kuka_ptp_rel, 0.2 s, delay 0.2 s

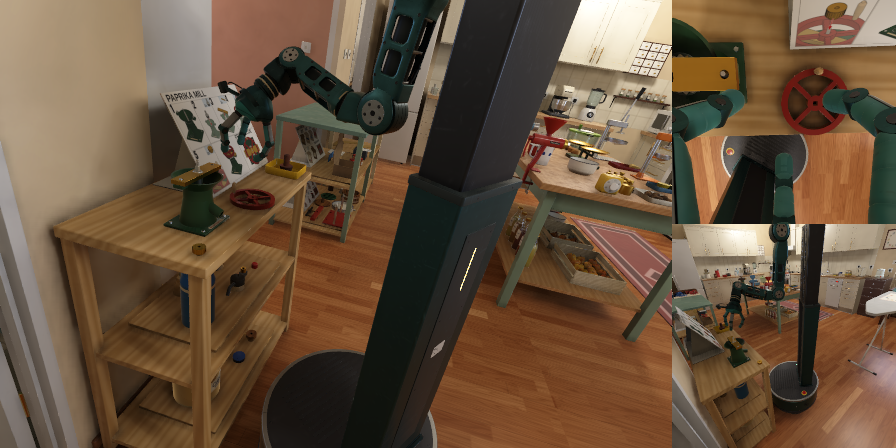R joints -13 -1 110 43 -86 100, 415 166 174, 26 13 -96, 8 -99 -11, 77, tips 0 -47 152, 40 23 153, -40 23 153. Torso joints 829. Base. Camera -400 632 438, 62 -66 -43, -67 -73 15

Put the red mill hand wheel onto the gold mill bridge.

PTP_REL {A1 3.35, A2 0.16, A3 -5.63, A4 0.19, A5 1.51, A6 -6.26}
GRIP(85.6)
